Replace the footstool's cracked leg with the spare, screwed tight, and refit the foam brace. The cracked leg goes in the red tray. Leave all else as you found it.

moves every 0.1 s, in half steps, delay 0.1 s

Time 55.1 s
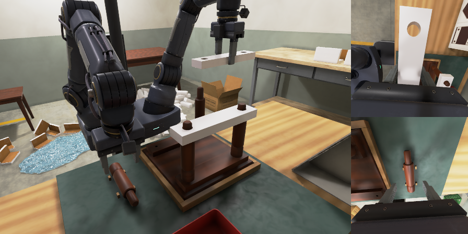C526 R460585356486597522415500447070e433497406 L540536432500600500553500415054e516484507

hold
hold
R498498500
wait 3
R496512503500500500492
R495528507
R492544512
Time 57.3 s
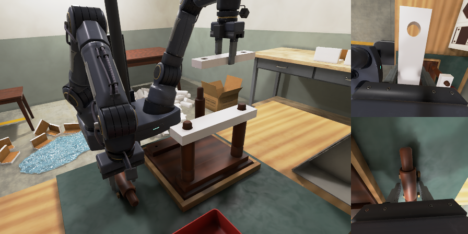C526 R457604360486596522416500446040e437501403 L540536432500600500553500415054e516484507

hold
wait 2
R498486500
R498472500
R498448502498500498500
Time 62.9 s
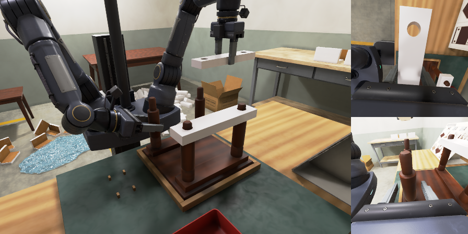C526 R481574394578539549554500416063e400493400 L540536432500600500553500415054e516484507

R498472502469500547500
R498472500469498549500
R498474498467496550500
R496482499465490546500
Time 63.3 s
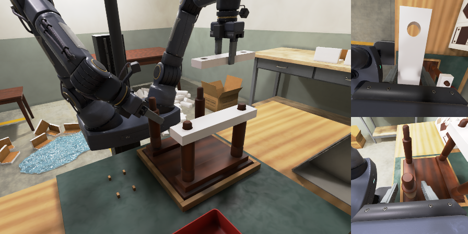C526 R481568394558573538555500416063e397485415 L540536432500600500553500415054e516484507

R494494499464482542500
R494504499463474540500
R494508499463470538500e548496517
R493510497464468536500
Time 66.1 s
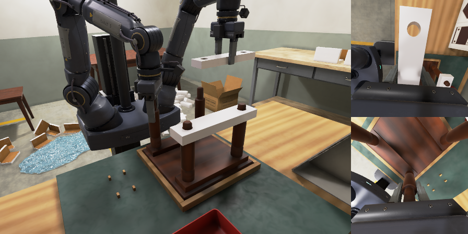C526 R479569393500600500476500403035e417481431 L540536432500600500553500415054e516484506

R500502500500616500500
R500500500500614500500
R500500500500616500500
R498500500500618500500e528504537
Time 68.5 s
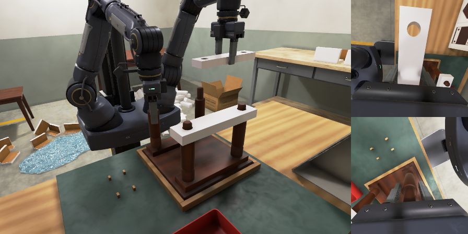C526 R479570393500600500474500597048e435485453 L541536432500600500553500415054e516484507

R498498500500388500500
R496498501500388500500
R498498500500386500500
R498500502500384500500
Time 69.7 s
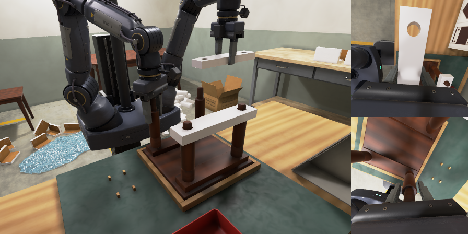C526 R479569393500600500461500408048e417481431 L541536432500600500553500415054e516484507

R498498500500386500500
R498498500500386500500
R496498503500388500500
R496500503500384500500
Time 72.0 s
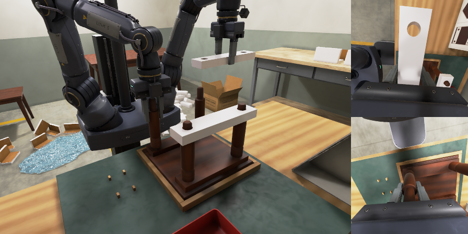C526 R479570393500600500593500537035e410483419 L540536432500600500553500415054e516484507

R498500502500612500500
R498500502500612500500
R498500502500612500500e515496522
R498500502500614500500
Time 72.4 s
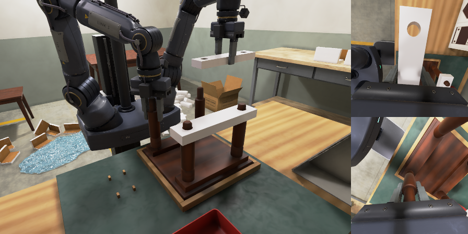C526 R479570393500600500591500458035e412483422 L540536432500600500553500415054e516484507

R500500502500614500500
R500500502500614500500
R500500502500612500500
R500500502500612500500e517496525
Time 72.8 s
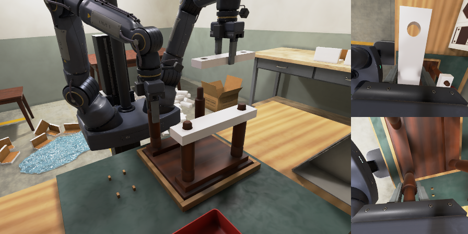C526 R479570393500600500530500405035e415482427 L540536432500600500553500415054e516484507

R500500502500614500500
R500500502500614500500
R500500500500616500500
R500500500500616500500
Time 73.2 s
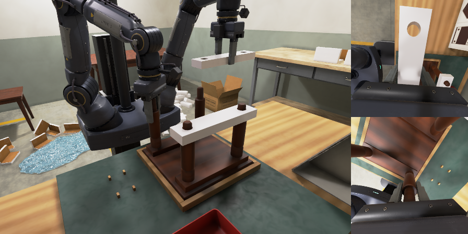C526 R479570393500600500450500413035e418481432 L540536432500600500553500415054e516484506

R500500500500614500500e525500532
R500500500500612500500
R500500500500614500500
R500500500500614500500
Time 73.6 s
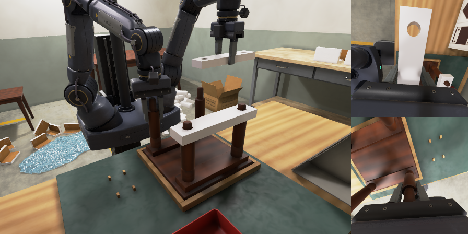C526 R479570393500600500402500478035e422481438 L541536432500600500553500415054e516483506

R498498500500616500500
R498498500500614500500e535510540
R498498500500614500500
R498498500500612500500
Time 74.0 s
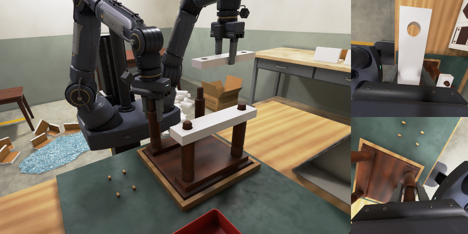C526 R479570393500600500419500558035e428482445 L541536432500600500553500415054e516484506

R498498500500612500500
R498498500500612502500
R498498500500600502500
R496498501500586502513
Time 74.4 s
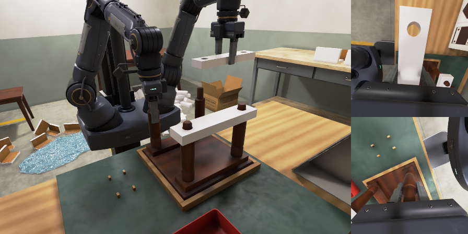C526 R479570393501600500486500599035e435485453 L541536432500600500553500415054e516484507

R496498501500550502500
R496498501500518502500
hold
hold
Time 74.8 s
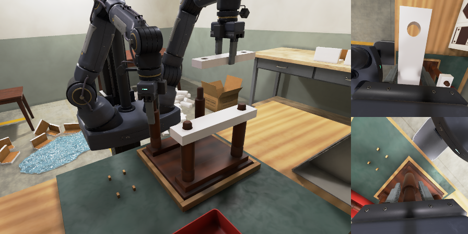C526 R479570393500600500518500598048e440488457 L541536432500600500553500415054e516484507

hold
R498500502500494500500
R498500502500464500500
R496500501500432500500e480488480
R496498499500408500500
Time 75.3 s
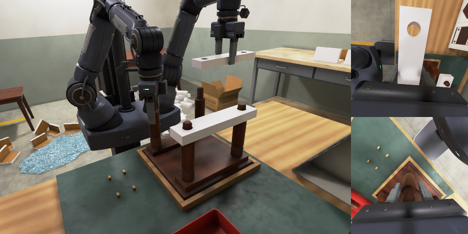C526 R479570393500600500507500600048e439487456 L541536432500600500553500415054e516484507

R496498501500394500500
R498498500500386498500
R498498500500388498500
R498498500500388500500
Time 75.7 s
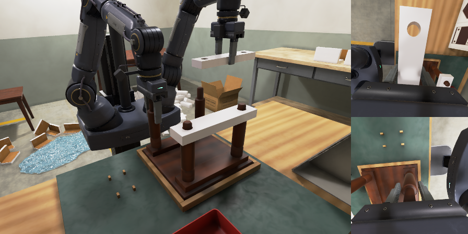C526 R479570393500600500438500578048e431483449 L541536432500600500553500415054e516484507

R498498500500388500500
R498500500500384500500e475494468
R496500503500388500500
R498498502500388500500
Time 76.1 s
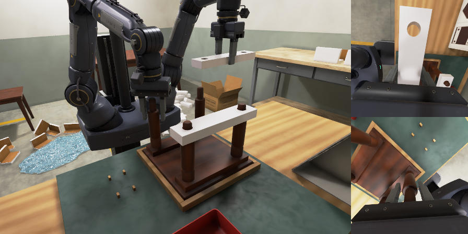C526 R479570393500600500400500507048e424481441 L541536432500600500553500415054e516484507

R498498500500386500500
R498498500500384500500
R498498500500388500500
R498498500500390500500e487502478
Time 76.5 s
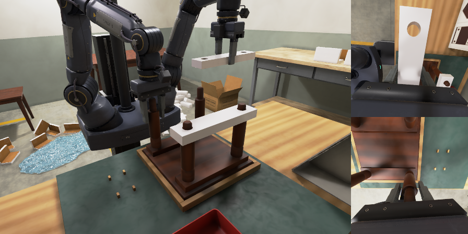C526 R479570393500600500428500431048e419481434 L541536432500600500553500415054e516484507

R498500502500386500500
R496500503500388500500
R496498501500388500500
R498498500500386500500
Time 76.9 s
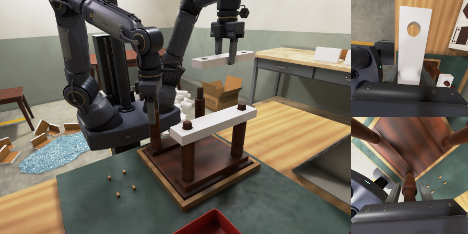C526 R479570393500600500501500400048e416481429 L541536432500600500553500415054e516484507

R498498500500388500500
R498500502500386500500e492502483
R498500502500386500500
R498500502500384500500
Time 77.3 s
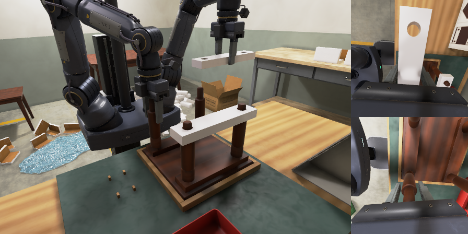C526 R479570393500600500574500433048e413482424 L540536432500600500553500415054e516484507

R498498500500386500500
R498498500500386500500
R498498500500388498476
R498498500500398498500
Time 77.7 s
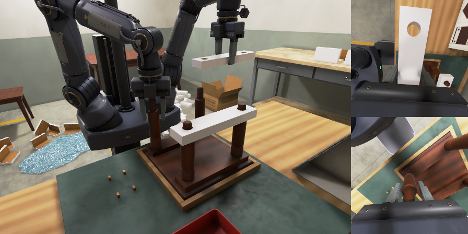C526 R479570393499600500599501511048e411483420 L541536432500600500553500415054e516483507

R498498500500416500500e496504493
R498500502500450500500
hold
hold
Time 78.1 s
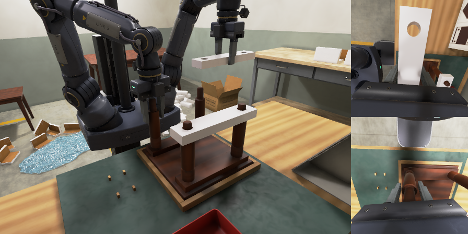C526 R479570393500600500576500565038e410484418 L541536432500600500553500415054e516484507

R498498502500500500500
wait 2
R498500502
R498500502500506500500
R498500502500534500500
R498500502500568500500
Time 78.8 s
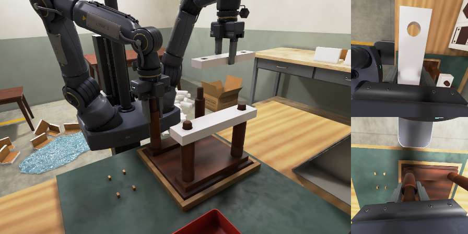C526 R479570393500600500578500563035e410484418 L540536432500600500553500415054e516484507

R498500502500594500500
R498500502500608500500
R498500502500612500500
R498500502500614500500e515494522
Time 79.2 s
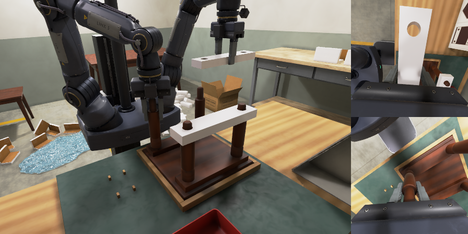C526 R479570393500600500600500498035e411483420 L540536432500600500553500415054e516484507

R498500502500612500500
R498500502500614500500
R498500502500612500500
R500500502500616500500
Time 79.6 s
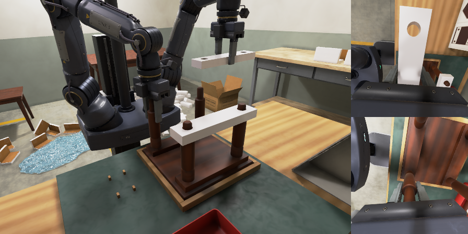C526 R479570393500600500567500426035e413482425 L540536432500600500553500415054e516484507

R500500502500616500500e517496523
R500500502500614500500
R500500502500612500500
R500500500500614500500
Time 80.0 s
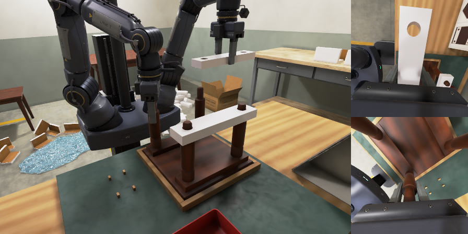C526 R479570393500600500490500401035e416481429 L540536432500600500553500415054e516483507

R500500500500614500500e520500529
R500500500500614500500
R500500500500616500500
R500500500500614500500
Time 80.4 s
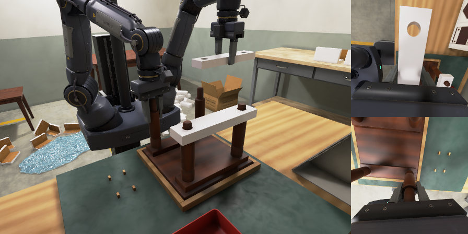C526 R479570393500600500419500441035e420481435 L541536432500600500553500415054e516484506

R500500500500614500500
R498500500500614500500e530504537
R498500500500614500500
R498500500500612500500
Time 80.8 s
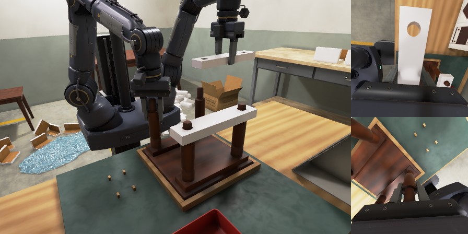C526 R479570393500600500402500520035e425481441 L541536432500600500553500415054e516484506

R498500500500614500500
R498500500500614500500
R498498500500612500500e543518540
R498498500500612500500
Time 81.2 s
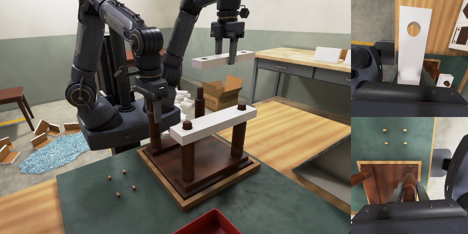C526 R479570393500600500448500585035e431483448 L541536432500600500553500415054e516484506

R498498500500604502500
R498498500500586502513
R498498500500550502500
hold
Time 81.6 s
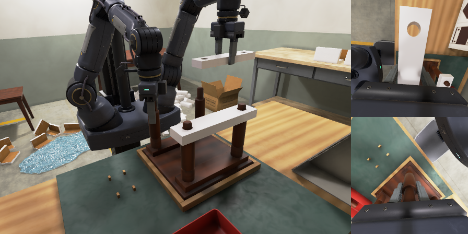C526 R479570393500600500514500599037e439487456 L541536432500600500553500415054e516484506

R496500501
R496500501500494500500
R496500503500466500500
R496500501500432500500
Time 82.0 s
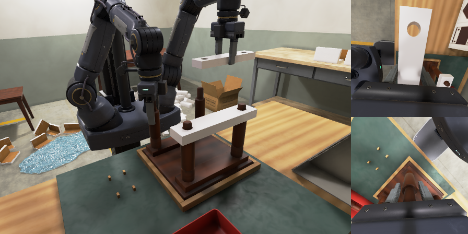C526 R479570393500600500513500599048e440488457 L541536432500600500553500415054e516484507

R496498501500406500500
R496498501500394500500
R498498500500386500500
R498500500500386500500
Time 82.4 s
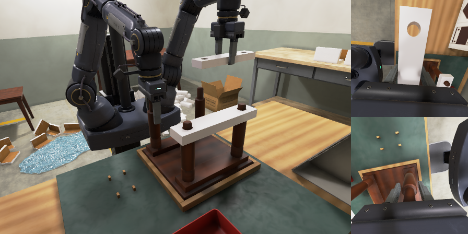C526 R479570393500600500446500584048e433484451 L541536432500600500553500415054e516484507

R498498500500390498500e470490465
R498498500500388500500
R498498502500386500500
R498498500500386500500
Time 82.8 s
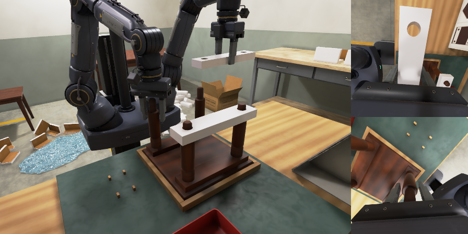C526 R479570393500600500402500518048e426482443 L541536432500600500553500415054e516484507

R496498501500386500500
R496500501500384500500
R498500502500388500500e485500475
R498498502500386500500
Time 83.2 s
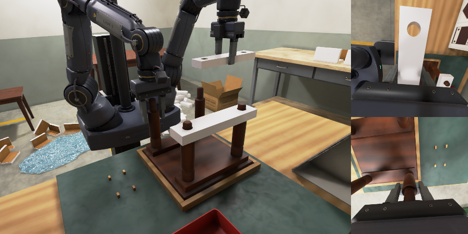C526 R479570393500600500420500439048e420481435 L541536432500600500553500415054e516484507

R498498500500386500500
R498498500500386500500
R498500500500388500500
R498500502500386500500
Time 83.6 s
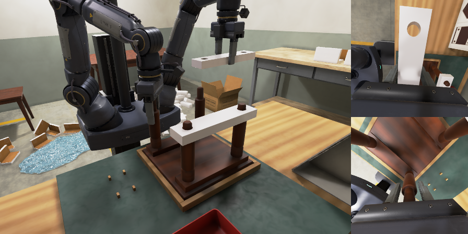C526 R479570393500600500491500400048e417481430 L541536432500600500553500415054e516484507

R498498500500386500500e491504484
R498498500500384500500
R498498502500386500500
R496500503500388500500
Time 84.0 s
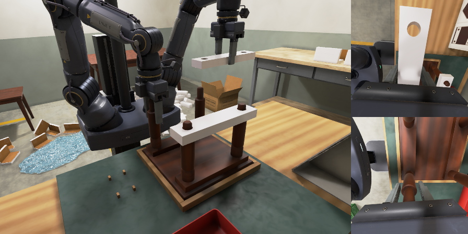C526 R479570393500600500568500426048e414482426 L541536432500600500553500415054e516484507

R496500501500386500500
R498498500500388500500
R498498500500388500500
R498498502500390500476e493504487
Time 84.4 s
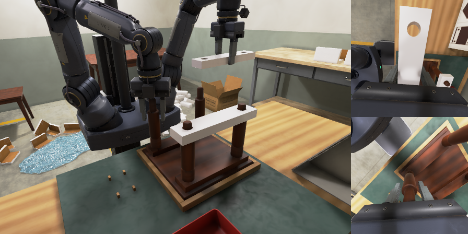C526 R479570393500600500600500500048e412483421 L541536432500600500553500415054e516484507

R498498502500398500500
R498498502500414500500
R498500500500450498500
R498500500500480498500
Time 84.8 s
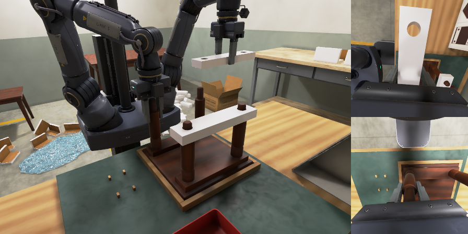C526 R479570393500600500578500563035e410484418 L540536432500600500553500415054e516484507

hold
hold
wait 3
R498502500500506500500
R498502500500534500500
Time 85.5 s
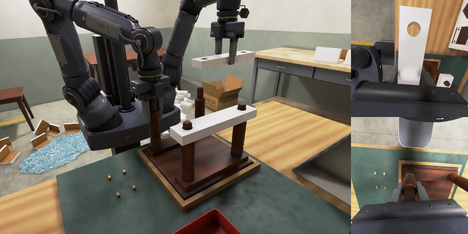C526 R479570393500600500576500566035e410484418 L541536432500600500553500415054e516484507

R498502500500568500500
R498502500500594500500
R498502500500608500500
R498502500500614500500e515494522
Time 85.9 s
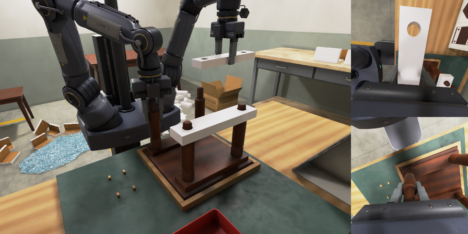C526 R479570393500600500598500520035e411484419 L541536432500600500553500415054e516484506

R498502500500616500500
R498502500500614500500
R498502500500614500500
R498502500500616500500
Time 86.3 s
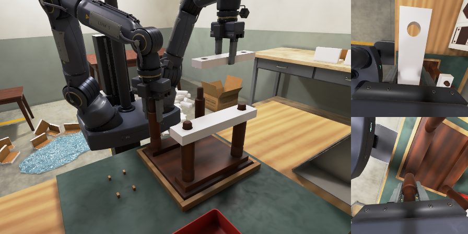C526 R479570393500600500581500441035e413482423 L541536432500600500553500415054e516484506

R498502500500616500500
R498502500500616500500e517496525
R498502500500614500500
R498502500500618500500
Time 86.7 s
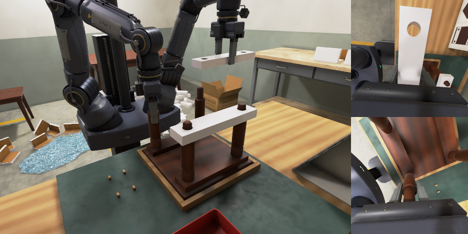C526 R479570393500600500511500401035e415482427 L541536432500600500553500415054e516484506

R498502500500616500500
R498502500500614500500
R498502500500616500500e525498532
R498500500500614500500
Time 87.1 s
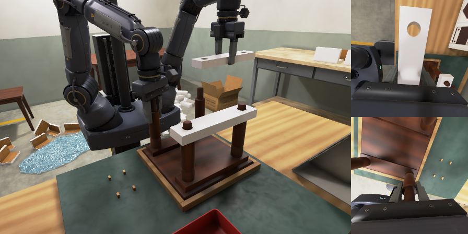C526 R479570393500600500433500425035e418481432 L541536432500600500553500415054e516484506

R498500500500614500500
R498500500500616500500
R498500500500614500500
R498500500500614500500
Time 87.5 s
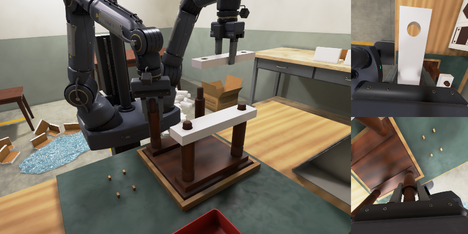C526 R479570393500600500400500500035e423481439 L541536432500600500553500415054e516483506

R498500500500612500500e537510539
R498500500500612500500
R498500500500612500500
R498500500500616500500
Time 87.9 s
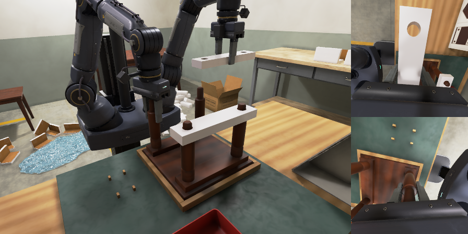C526 R479570393500600500432500573035e429483447 L541536432500600500553500415054e516484506

R498500500500610502500
R498500500500602502500
R498500500500586502513
R498500500500552500500
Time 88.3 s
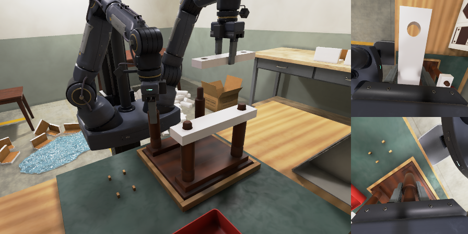C526 R479570393500600500502500600035e437486454 L541536432500600500553500415054e516484506

hold
hold
hold
hold
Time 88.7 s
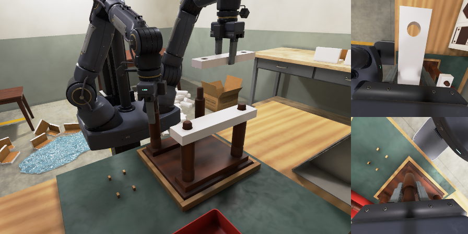C526 R479570393500600500517500598041e439487456 L541536432500600500553500415054e516484506

hold
R496498503500500500500
R496498503500494500500
R498500500500466500500
R498500500500434500500
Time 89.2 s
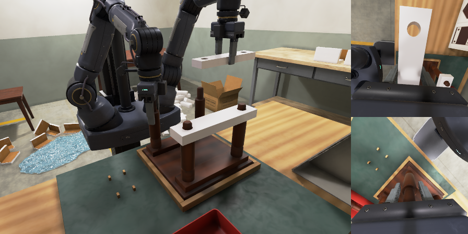C526 R479570393500600500515500599048e439487456 L541536432500600500553500415054e516484507

R498498500500408500500e472484471
R496498501500394500500
R498498500500388500500
R496500501500388500500
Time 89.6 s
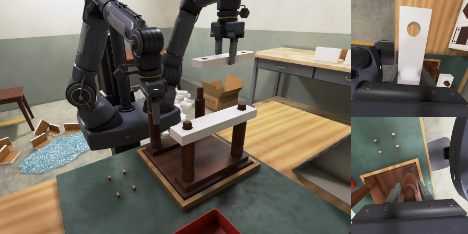C526 R479570393500600500455500589048e433484451 L541536432500600500553500415054e516483507

R498498500500386500500
R498498502500388500500
R498498502500386500500
R496500501500386500500e478498470
